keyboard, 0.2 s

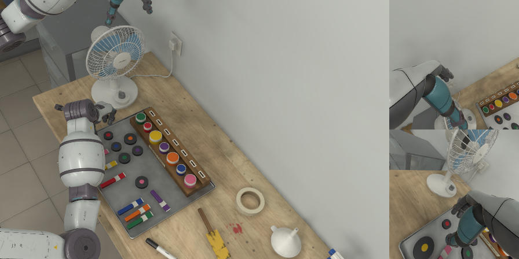R -222 1267 946, 1 100 -1, 46 0 89, 60, tips 21 18 153, 34 98 155, 9 98 154. L -116 790 1045, 0 100 -1, -80 0 -60, 119, tips 21 14 152, 30 -130 154, 6 -130 154. Base. Camera 1371, 9 79 60, 99 -12 0

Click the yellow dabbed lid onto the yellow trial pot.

R> a33 f16 s23 q6 x1
